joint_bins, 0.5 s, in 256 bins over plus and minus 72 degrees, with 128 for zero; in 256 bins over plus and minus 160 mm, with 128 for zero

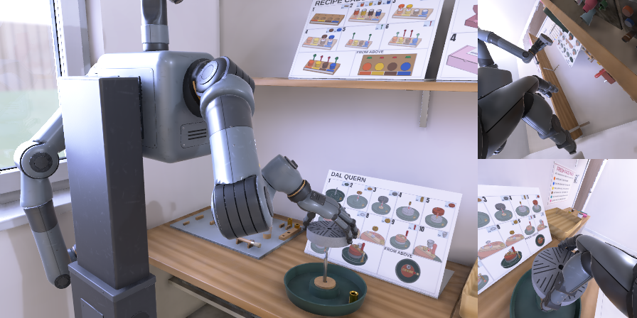R joints -37 41 -25 136 -27 -78 120, 348 -323 190, 36 10 -93, 31 -95 2, 96, tips 14 -10 122, 30 116 119, 6 119 120, -18 112 117. L joints -53 13 -20 63 -9 104 -91, 92 265 114, 88 34 32, -28 93 -22, 96, tips 17 13 122, 29 -106 123, 6 -107 125, -18 -107 121. Torso joints 851. Base. Camera -546 -793 614, 73 64 -23, 66 -75 0

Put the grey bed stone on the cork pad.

128 126 125 121 124 132 131 255 128 128 128 128 128 128 128 128 128 128 128 128 128 128 128 128 128 128 128 255 128 128 128 128 128 128 128 128 128 128 128 128 128 128 128 128
